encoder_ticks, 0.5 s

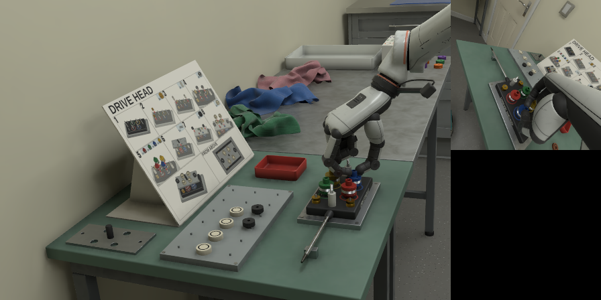R joints 67 6 112 21 76 -126, 366 -362 57, 2 0 -100, 95 30 2, 0, tips 24 51 154, 26 80 156, 9 64 89, -14 61 79, -31 59 72. Torso joints 357. Base. Camera 444 875 599, 15 -93 -35, -99 -12 -9
2809,2121,3319,2291,2916,614,0,24,51,154,26,80,156,9,64,89,-14,61,79,-31,59,72,357,0,0,2048

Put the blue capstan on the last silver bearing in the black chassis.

2810,2118,3316,2287,2922,616,4,24,49,154,26,83,156,9,64,88,-14,62,79,-30,59,73,357,0,0,2048
